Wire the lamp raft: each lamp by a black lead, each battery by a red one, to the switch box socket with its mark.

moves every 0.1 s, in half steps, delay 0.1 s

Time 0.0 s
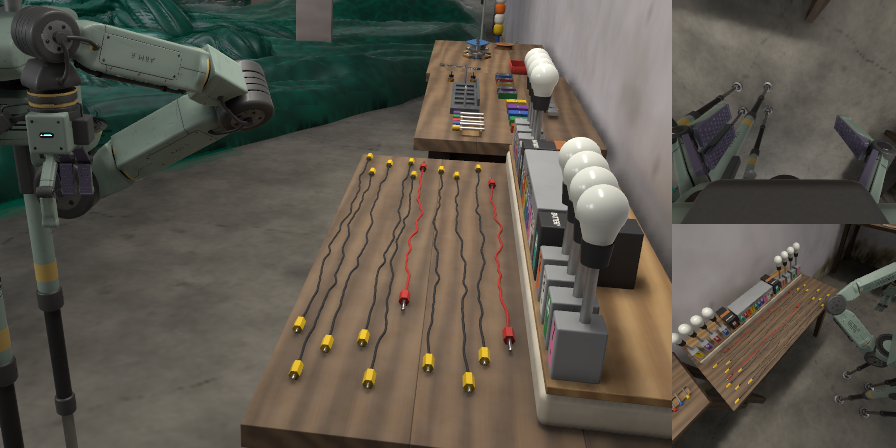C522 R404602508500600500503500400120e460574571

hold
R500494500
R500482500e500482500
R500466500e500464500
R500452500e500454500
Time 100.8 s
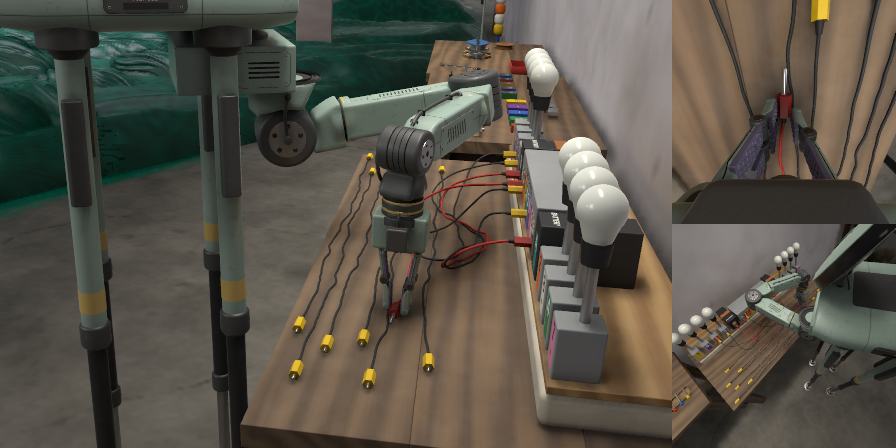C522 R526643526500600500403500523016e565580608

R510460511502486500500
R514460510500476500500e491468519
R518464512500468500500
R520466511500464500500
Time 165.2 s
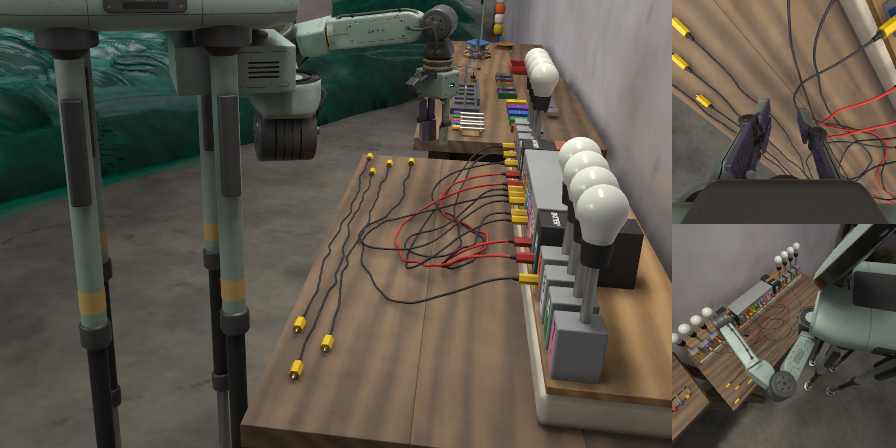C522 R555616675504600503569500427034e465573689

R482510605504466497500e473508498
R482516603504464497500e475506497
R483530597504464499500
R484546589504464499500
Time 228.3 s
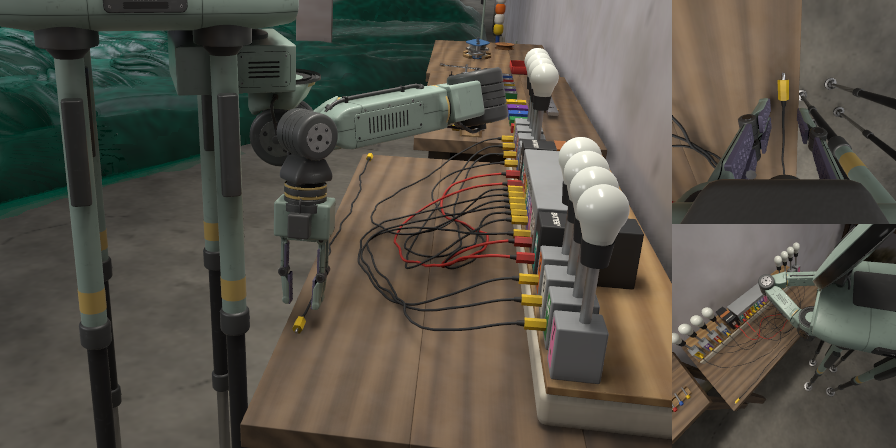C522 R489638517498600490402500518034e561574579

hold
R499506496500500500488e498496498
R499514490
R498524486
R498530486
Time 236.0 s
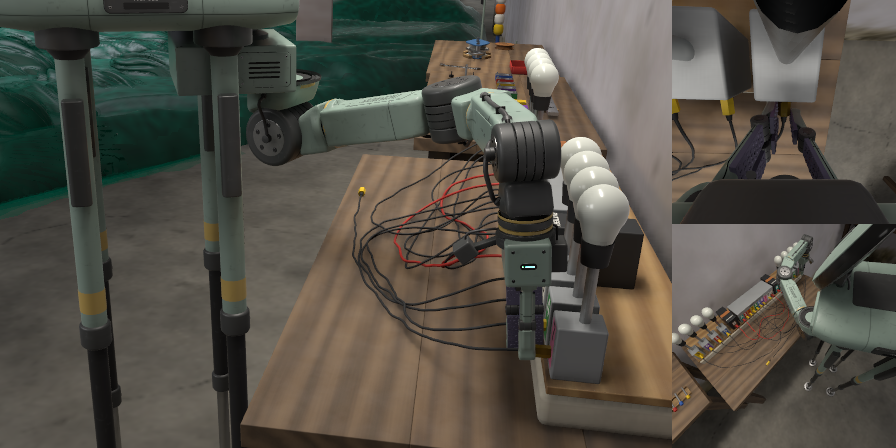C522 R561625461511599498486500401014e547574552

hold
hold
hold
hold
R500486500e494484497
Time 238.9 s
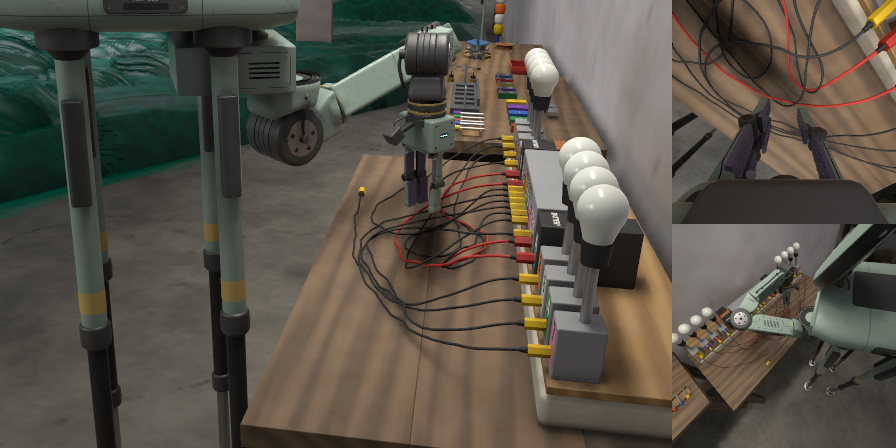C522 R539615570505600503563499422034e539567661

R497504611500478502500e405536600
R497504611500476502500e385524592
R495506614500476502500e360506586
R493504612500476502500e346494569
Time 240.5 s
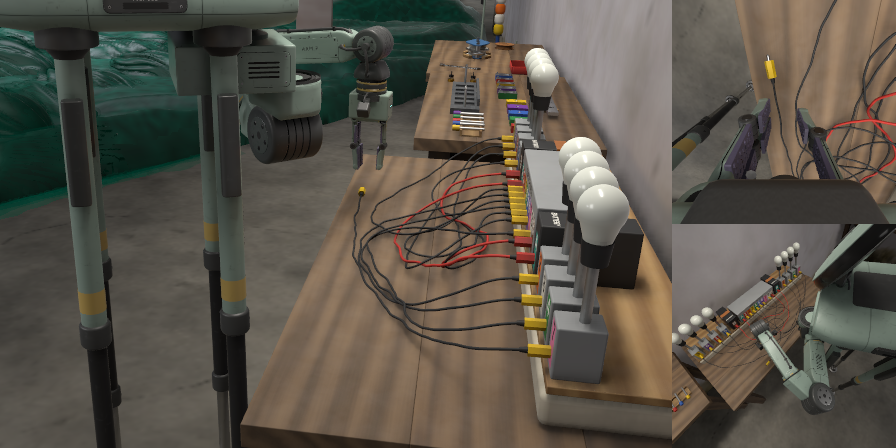C522 R518629654500600500598500479034e431582679

R490546517500482500500
R497532508500486500500
R499520506
R500508502502496500500
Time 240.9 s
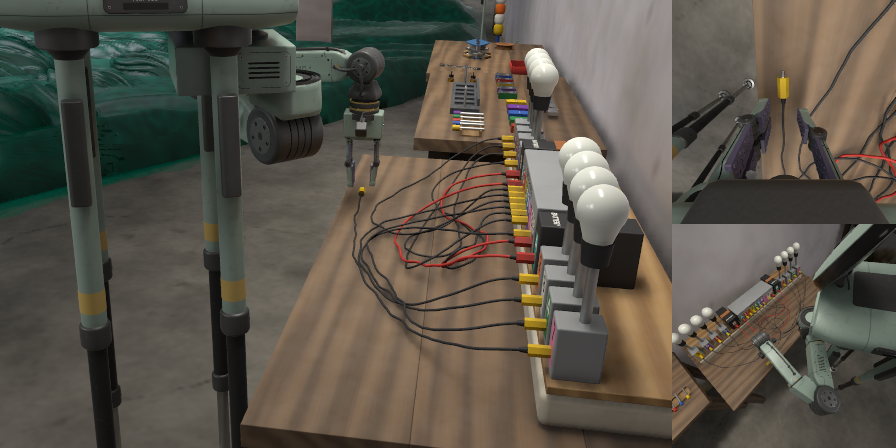C522 R516638658500600499600500490034e428586678

hold
hold
hold
hold
R501506506500500500488
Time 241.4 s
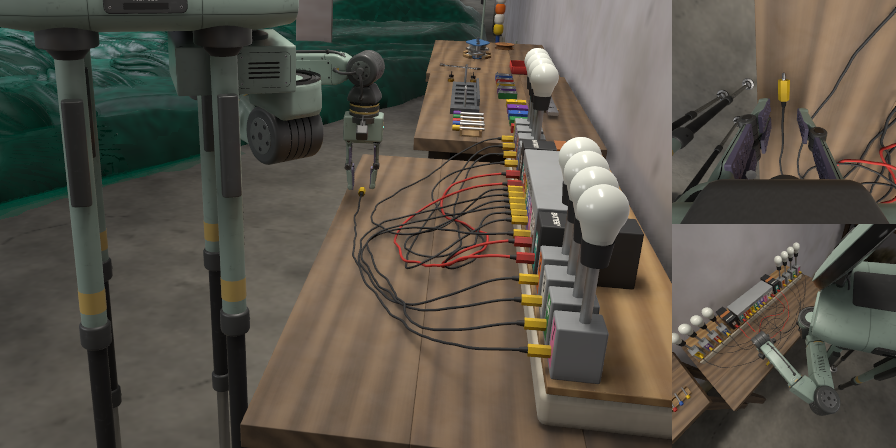C522 R516639658500600500600500491034e428586678

R501516510
R501526510
R501528510
R501524508
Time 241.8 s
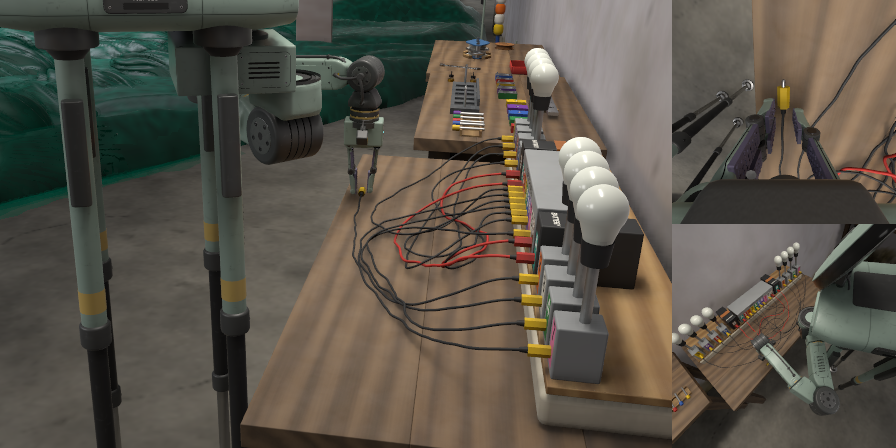C522 R516643660500600500600500491022e428589679

R501516504
hold
R500502500
hold
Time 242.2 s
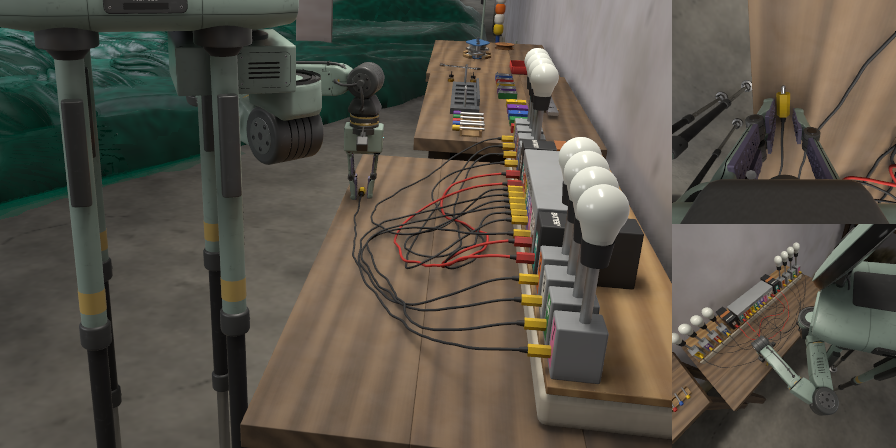C522 R516645661500600500600500491022e428590679

R500500500498500500478
hold
hold
hold
hold
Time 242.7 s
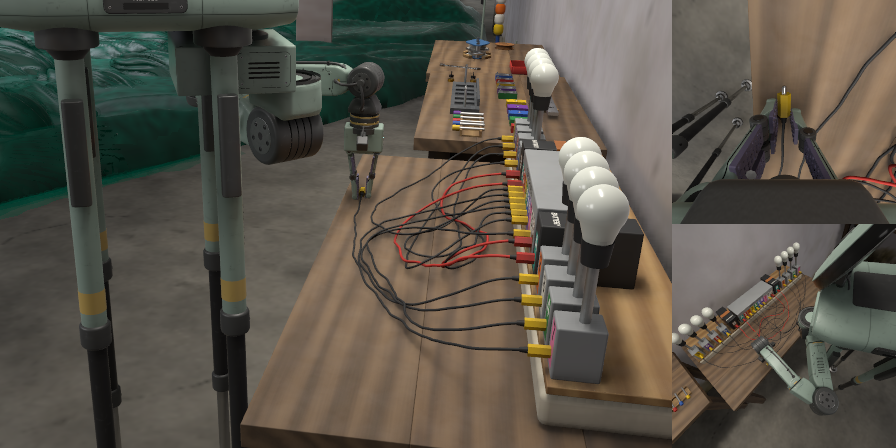C522 R516645661500600499600500491015e428590679

hold
hold
hold
hold
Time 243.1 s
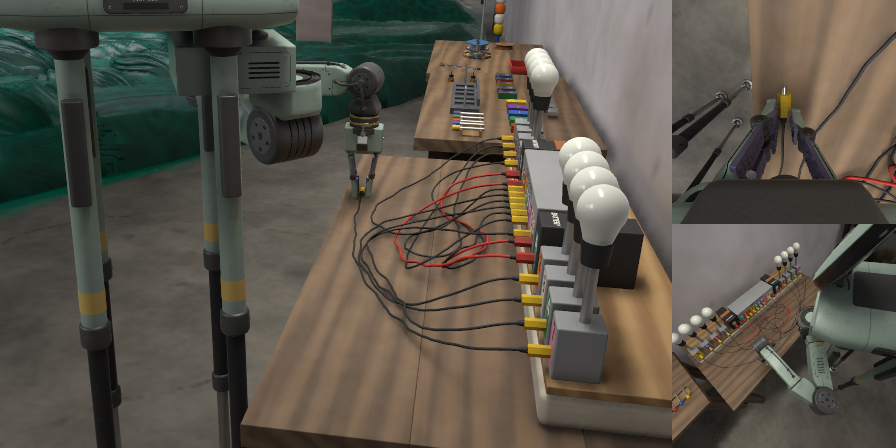C522 R516645661500600499600500491014e428590679

hold
R500490498
R501478496500502500500
R506460487500508500500e515472504
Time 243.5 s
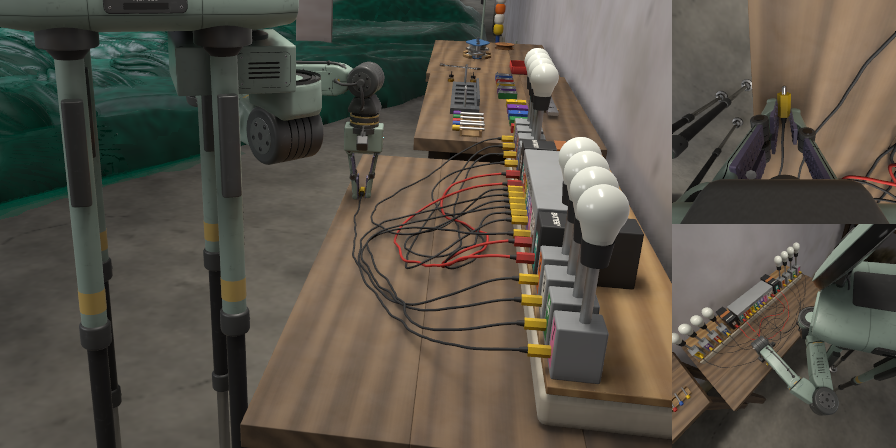C522 R516644661500600499600500491014e428589679

R513446478500514500500
R519436465500524500500
R524436454500532500500
R522434442500536502500
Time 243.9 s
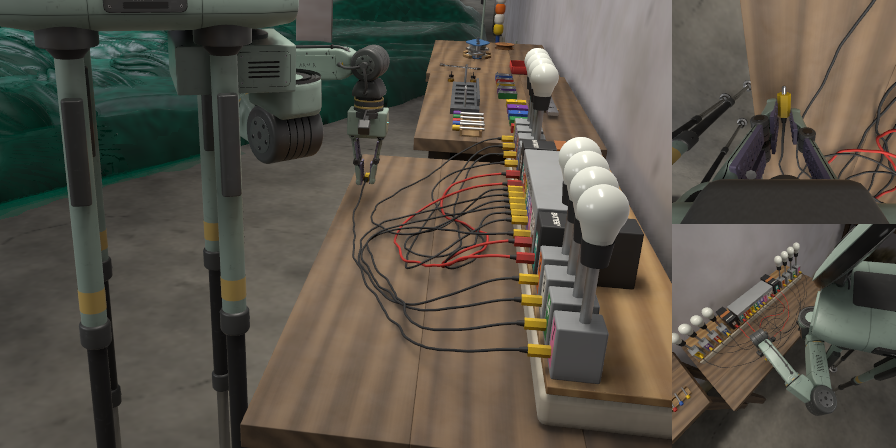C522 R519632655500600500598500478014e435582682

R521438433498538502500
R524452426498538500500e569460519
R530468423498538500500
R538482422498538500500
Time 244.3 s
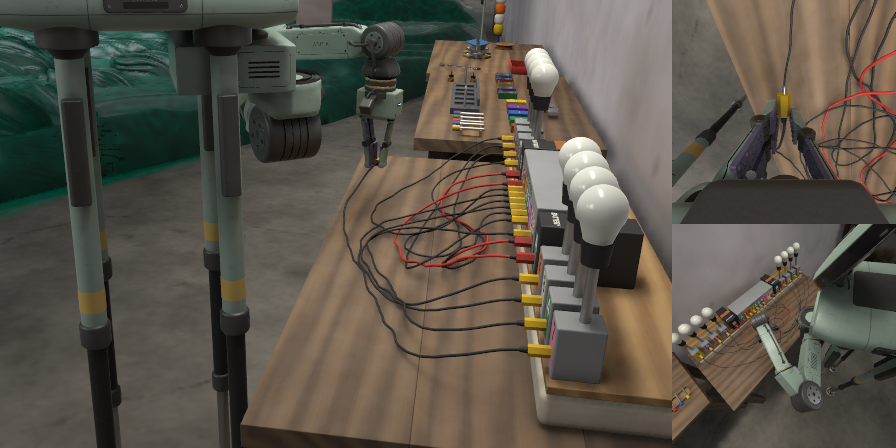C522 R524620641500600501588500452014e450573686

R544492421498536500500
R547496417498538500500
R546498419500536498500
R546498421498536498500e610470489
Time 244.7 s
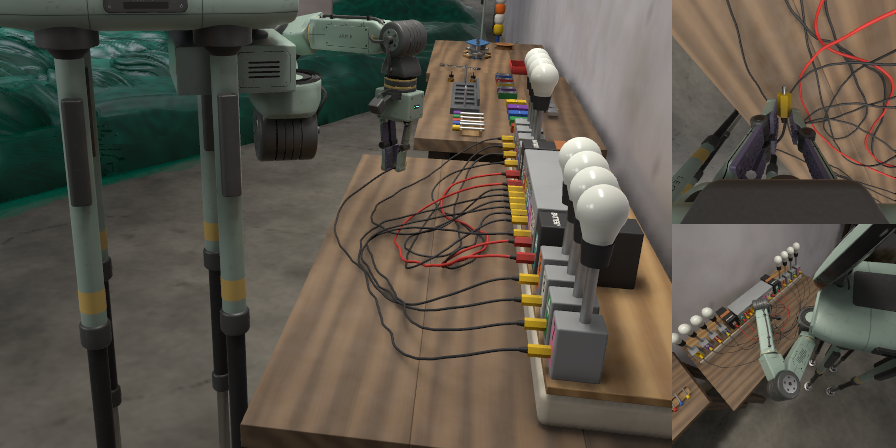C522 R534618623499600500571501430014e475566688

R546498421498536498500e614476480
R546496419498538500500e631508484
R546496419500538500500e634514476
R546498421500536498500e618500462
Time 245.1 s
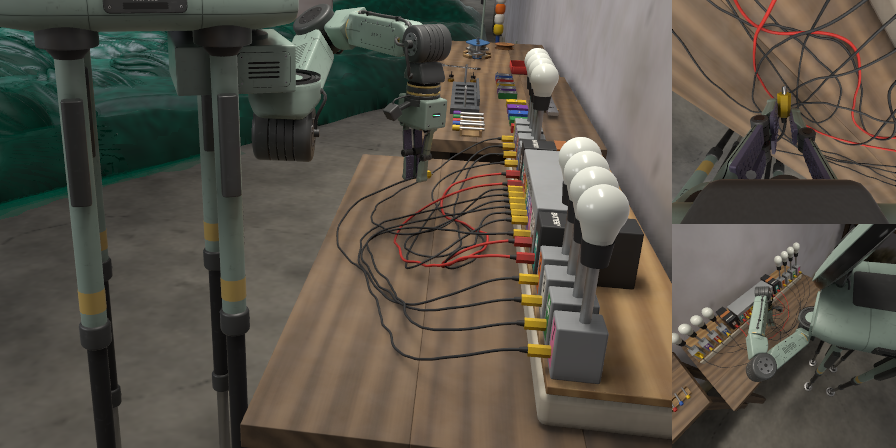C522 R543618606499600500549501413014e502565683

R546496419500536498500e604488452
R546496419498536498500e596492447
R548498419498538500500e603514444
R548500423498538498500e601532442
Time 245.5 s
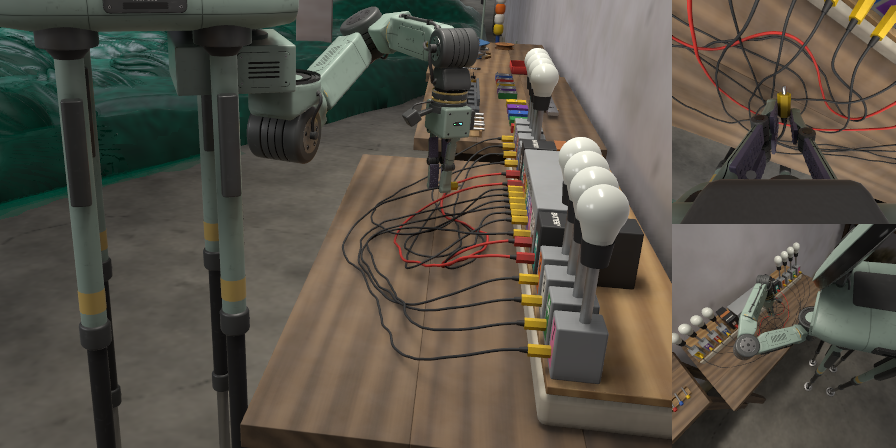C522 R553617589499600500524500403014e525564671

R546506425500536498500e589528440
R549518431500536498500e573520440
R550528441500534500500
R544534456500528500500
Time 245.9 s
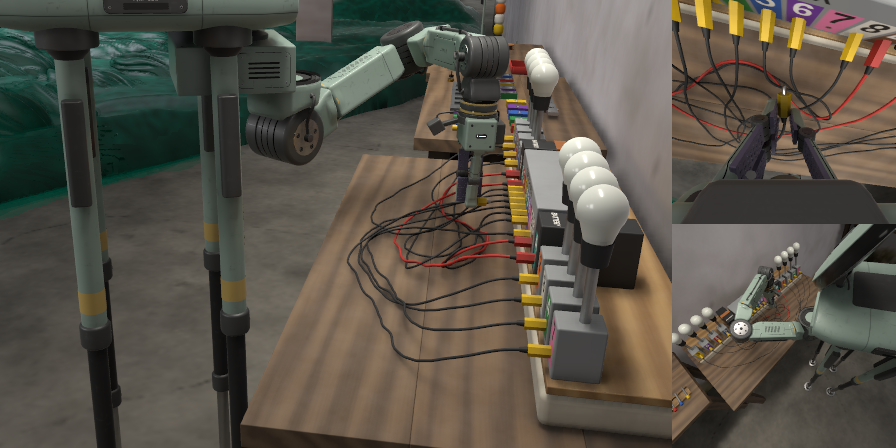C522 R564619573499600500496500400014e542569658

R536532471500520498500
R524522485498510498500
R513510494
R506504499
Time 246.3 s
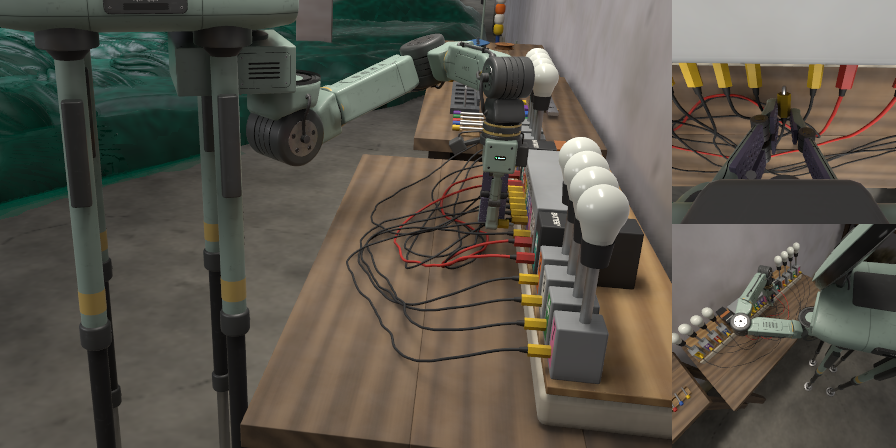C522 R570625567499600500484500401014e547573654

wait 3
R500500500
hold
hold
R510500499
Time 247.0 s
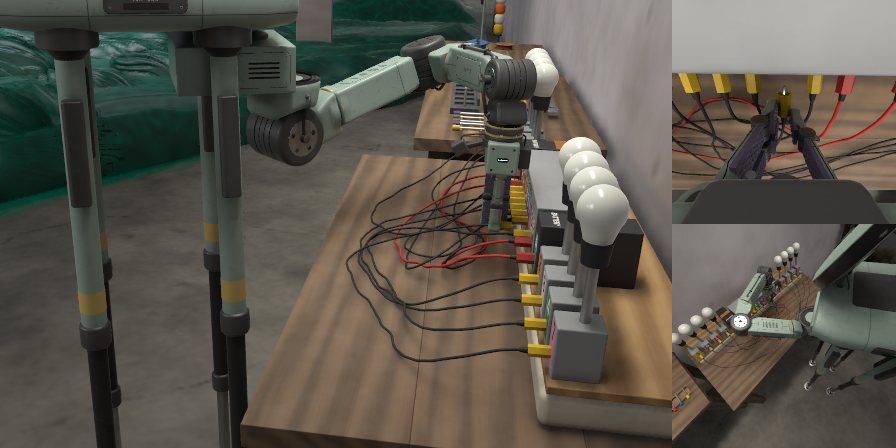C522 R571625567499600500484500401014e547573654

R518500498
R520500497
R520500497
R518500498
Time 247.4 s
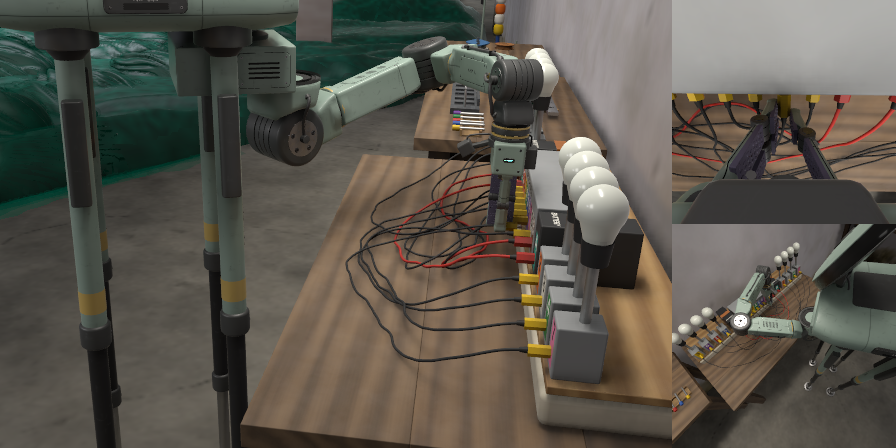C522 R574625567499600500484500401014e548574652

R518500498
R518500498
R520500497500500498500
R522502497e503496494
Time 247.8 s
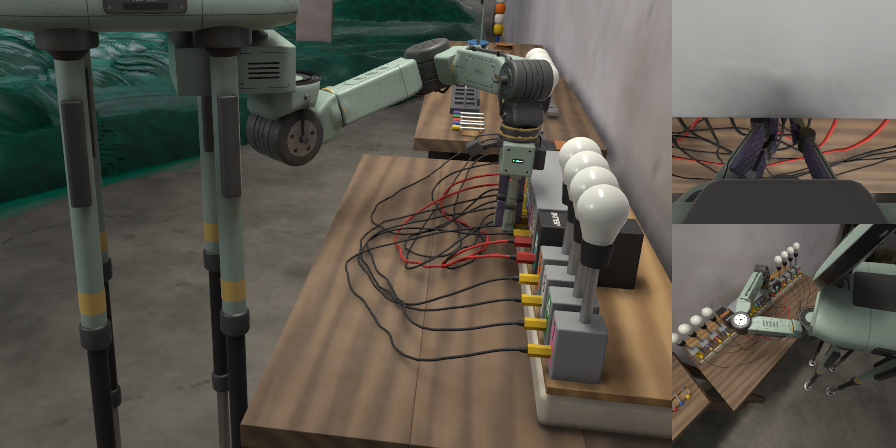C522 R577625566499600500484500401014e549574651

R524502497e503496494
R518502498e501496496
hold
hold
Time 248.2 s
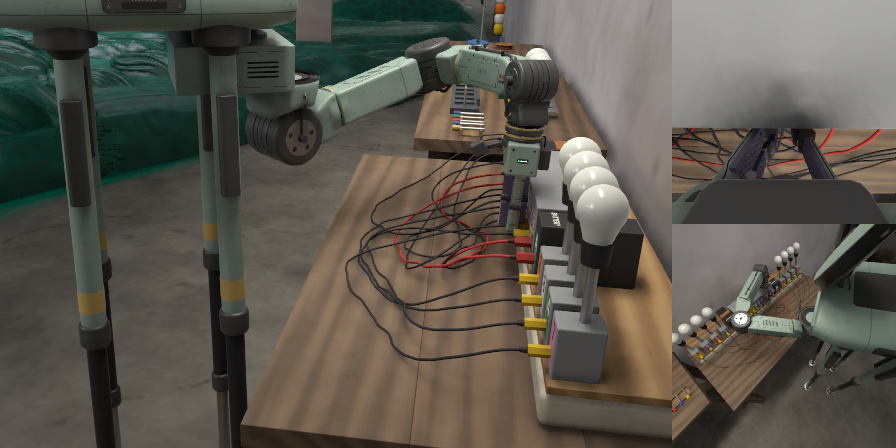C522 R578625566498600500484500401014e550573650

R508502499
R498502500
R496500501
hold
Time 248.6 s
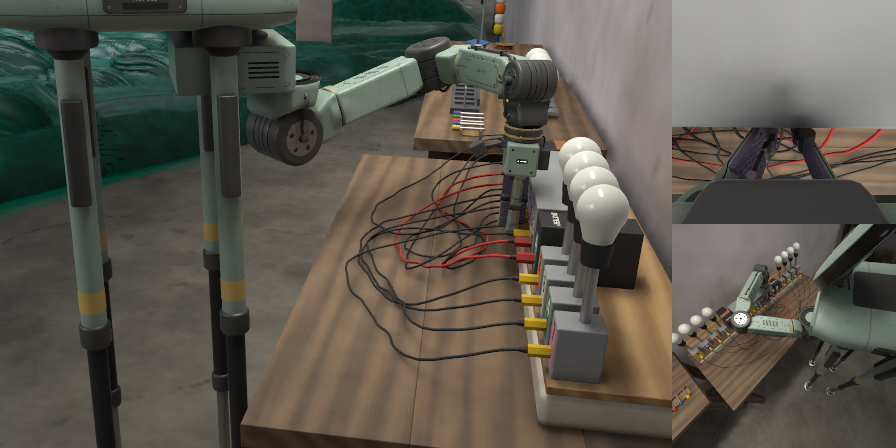C522 R578625566500600500484500401014e549573651

R498500500
hold
R498500500500500500510
R498500500500500500507
hold
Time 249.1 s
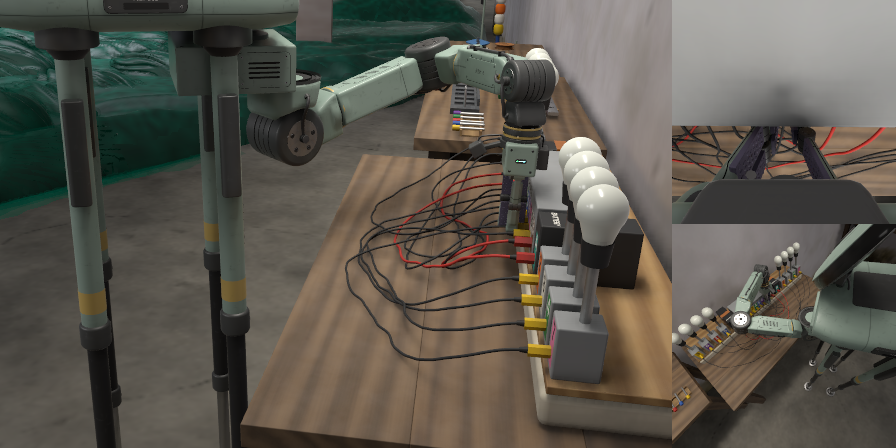C522 R578626566500600500484500401018e549573651

hold
hold
hold
R498490500
R498476500
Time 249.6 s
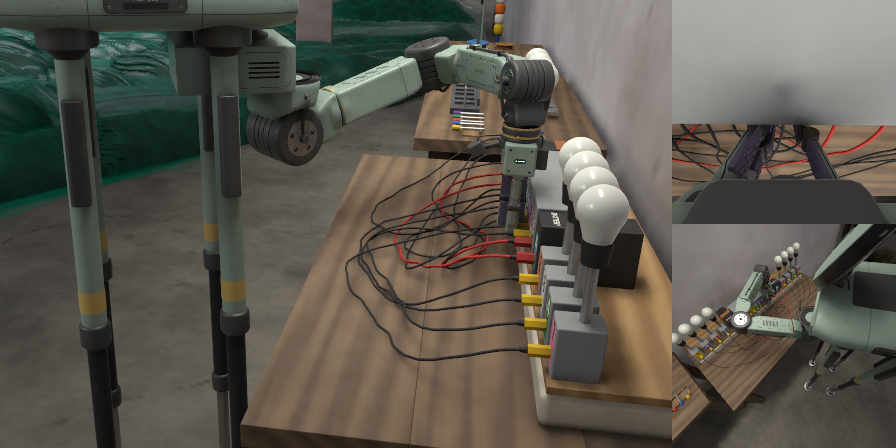C522 R578625566500600500484500401021e549573651

R494458501
R484446504
R467448511
R446452515500500502539e474472520
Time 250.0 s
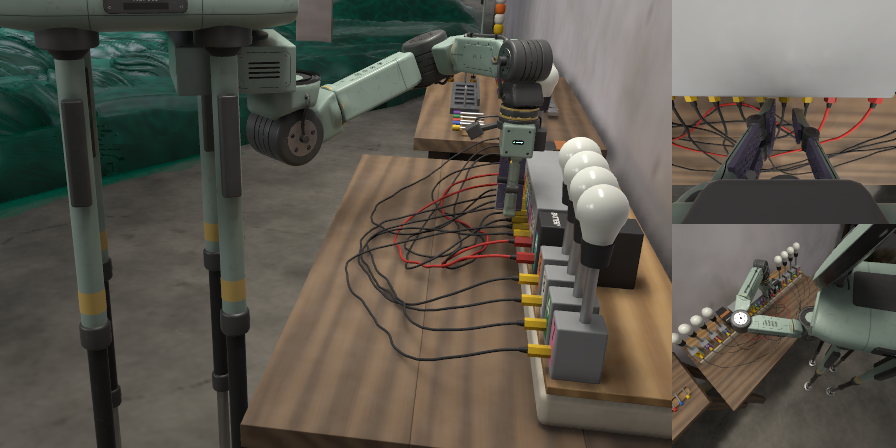C522 R574615567500600500484500401021e547569652

R428460520e467472527
R418466523
R412468524502502500500
R412468524
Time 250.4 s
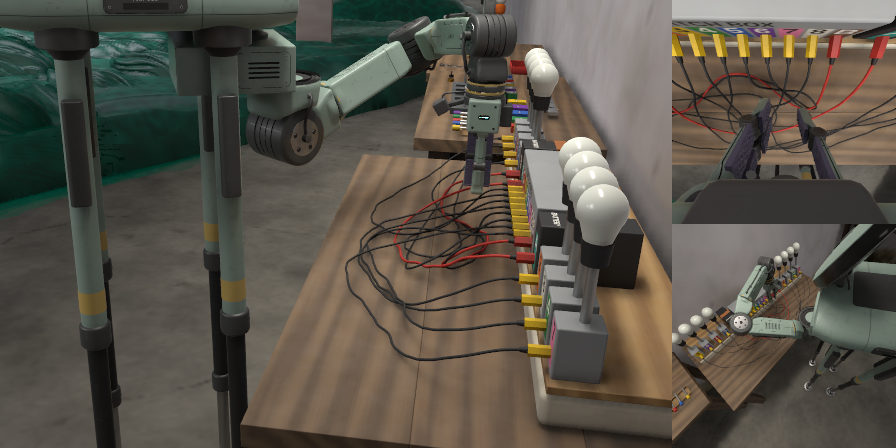C522 R558607572501600500484500401042e539564658

R414470524500500502500
R424474522
R444480516e474486518
R463486509
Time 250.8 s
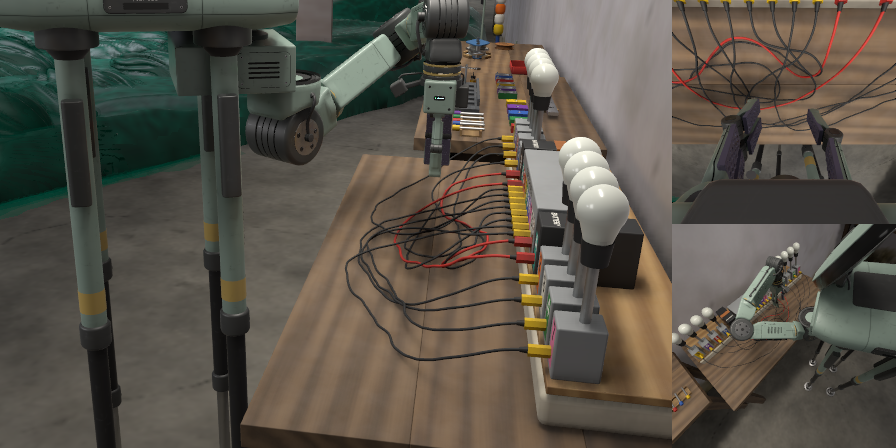C522 R542601576501600500484500401060e533561664

R482494504
R494498503
hold
hold
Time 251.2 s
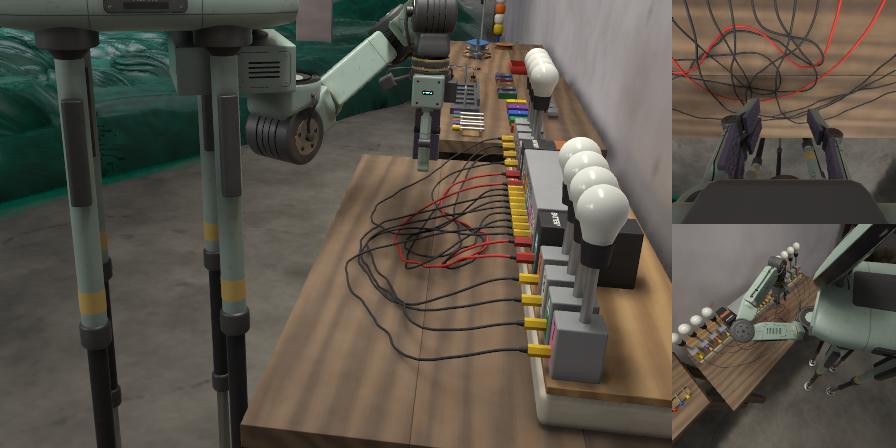C522 R539600577500600500484500401060e532560664

hold
hold
hold
hold
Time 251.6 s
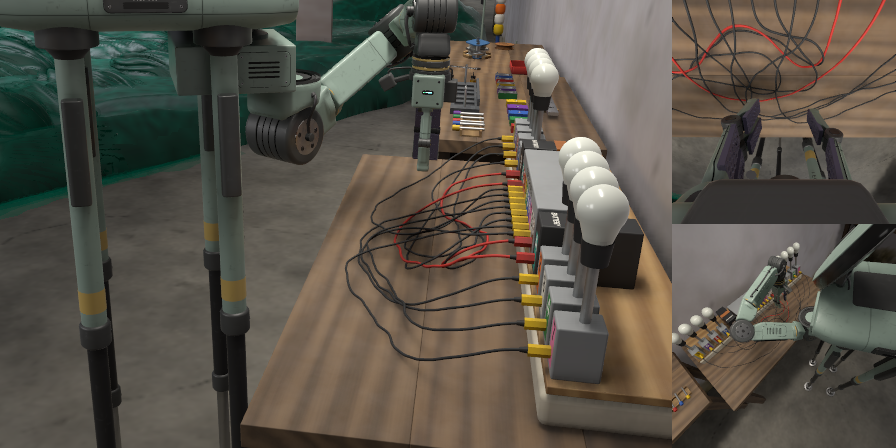C522 R539600577500600500484500401060e532560664

hold
hold
hold
hold
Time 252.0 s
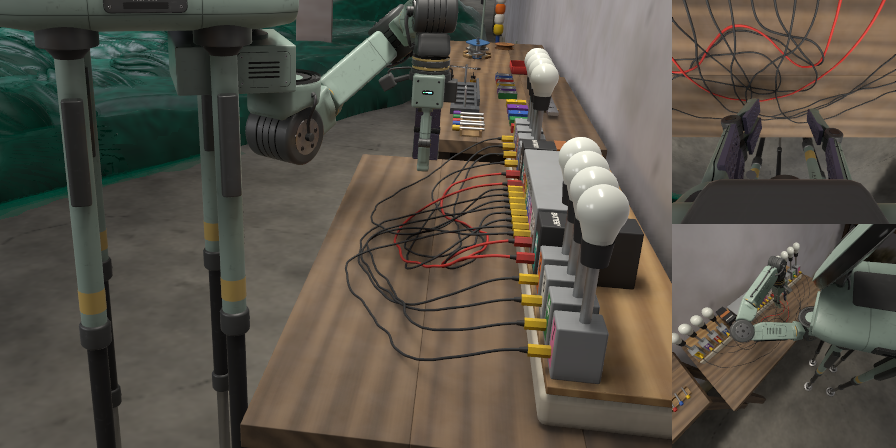C522 R539600577500600500484500401060e532560664

done
